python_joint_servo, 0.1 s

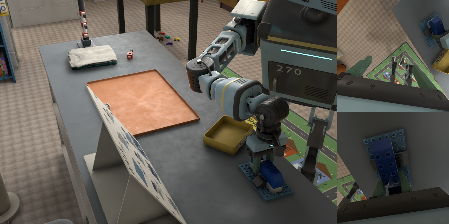R joints 112 12 -81 80 78 -94 20, 552 -18 30, 0 1 -100, 74 -67 0, 31. L joints 151 48 -94 117 -66 97 -110, 428 204 235, 0 0 -100, 0 -100 0, 110. Torso joints 309. Base. Camera 1421 111 780, -74 -39 -55, -46 89 0
right.servo_j([1.952, 0.206, -1.417, 1.404, 1.358, -1.639, 0.344])
right.gripper.move(0.031)
left.servo_j([2.637, 0.840, -1.632, 2.041, -1.147, 1.689, -1.924])
left.gripper.move(0.110)
torso.move(0.309)
base.move(0.000, 0.000, 0.000)

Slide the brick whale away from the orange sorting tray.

right.servo_j([1.951, 0.200, -1.416, 1.400, 1.356, -1.638, 0.345])
right.gripper.move(0.000)
